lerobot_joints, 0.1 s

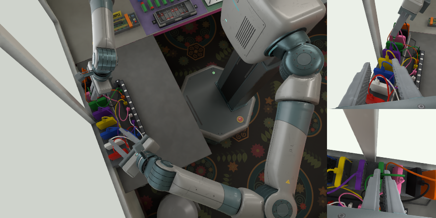R joints 84 22 -88 95 61 -83 75, 722 -62 231, 41 -1 -91, -2 -100 0, 7. L joints 70 54 -68 102 104 -47 -29, 686 166 327, 34 -75 -57, -91 -41 0, 43. Torso joints 802. Base. Camera 609 388 1226, -12 -27 -96, -91 42 0
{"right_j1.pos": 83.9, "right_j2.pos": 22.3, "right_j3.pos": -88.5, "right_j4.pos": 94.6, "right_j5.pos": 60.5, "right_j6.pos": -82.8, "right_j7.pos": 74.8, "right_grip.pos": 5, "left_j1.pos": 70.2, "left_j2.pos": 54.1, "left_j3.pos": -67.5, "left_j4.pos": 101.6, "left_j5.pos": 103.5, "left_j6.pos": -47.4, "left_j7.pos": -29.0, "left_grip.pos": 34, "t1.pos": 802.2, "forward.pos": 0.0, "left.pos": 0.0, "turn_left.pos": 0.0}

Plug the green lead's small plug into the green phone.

{"right_j1.pos": 82.1, "right_j2.pos": 22.1, "right_j3.pos": -89.1, "right_j4.pos": 94.1, "right_j5.pos": 58.7, "right_j6.pos": -81.7, "right_j7.pos": 75.3, "right_grip.pos": 0, "left_j1.pos": 70.2, "left_j2.pos": 54.1, "left_j3.pos": -67.5, "left_j4.pos": 101.7, "left_j5.pos": 103.5, "left_j6.pos": -47.4, "left_j7.pos": -29.0, "left_grip.pos": 34, "t1.pos": 802.2, "forward.pos": 0.0, "left.pos": 0.1, "turn_left.pos": 0.0}
